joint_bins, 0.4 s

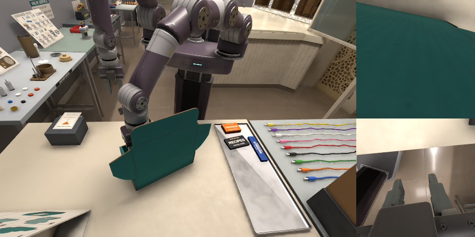R joints 16 29 19 130 -4 3 -42, 316 -262 174, -1 0 -100, 50 -86 0, 42. L joints -22 69 7 61 0 43 73, 545 -8 114, 0 0 -100, 78 -63 0, 49. Torso joints 825. Base. Camera 857 212 581, -74 -22 -64, -34 94 6

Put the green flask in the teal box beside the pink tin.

128 128 128 128 128 128 128 115 129 143 128 117 128 124 127 106 128 128 128 128
